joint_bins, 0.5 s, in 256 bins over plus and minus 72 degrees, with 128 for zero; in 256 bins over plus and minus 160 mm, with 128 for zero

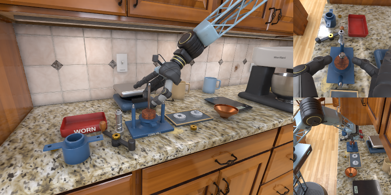R joints 11 42 50 111 17 29 1, 566 454 1042, -15 63 -76, 98 22 -1, 56, tips 0 -41 165, 30 125 157, 0 39 167, -30 125 157. Torso joints 544. Camera 24 553 1234, 94 -15 -31, -16 -99 2

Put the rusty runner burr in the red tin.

128 129 128 128 128 127 127 96 128 128 128 128 128 128 128 128 128 128 128 128 128
